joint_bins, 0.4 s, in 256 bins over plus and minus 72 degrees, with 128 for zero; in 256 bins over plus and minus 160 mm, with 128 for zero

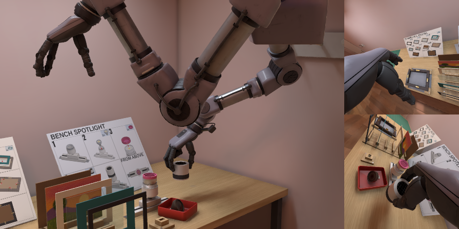R joints -31 38 100 56 -34 -34, 288 -424 140, 0 -1 -100, 90 45 -1, 51, tips 15 14 124, 23 80 125, 5 80 125, -12 42 56, -28 40 51. L joints 28 -16 124 163 114 171, 511 94 533, 0 0 -100, -100 0 0, 96, tips 15 12 123, 26 -105 124, 5 -106 125, -16 -106 122, -40 -102 103. Torso joints 744. Base. Camera 119 1152 632, 12 -97 -19, -99 -13 -1

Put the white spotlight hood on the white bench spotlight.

140 132 137 138 104 111 96 128 128 128 128 128 128 128 128 128 128 128 128 128 128 128 128 128 128 128 128 128 255 128 128 128 128 128 128 128 128 128 128 128 128 128 128 128 128 128 128 128
